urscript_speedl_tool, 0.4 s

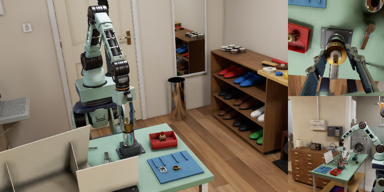R -137 685 1361, 1 100 0, -79 1 -62, 49. Base. Camera 838, -3 37 93, 100 8 0

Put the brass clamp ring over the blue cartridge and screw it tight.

speedl(in_tool([0.001, 0.000, 0.001, -0.02, 0.00, 0.02]), a=5)
rq_move(135)
set_base([0.000, 0.000, 0.000])
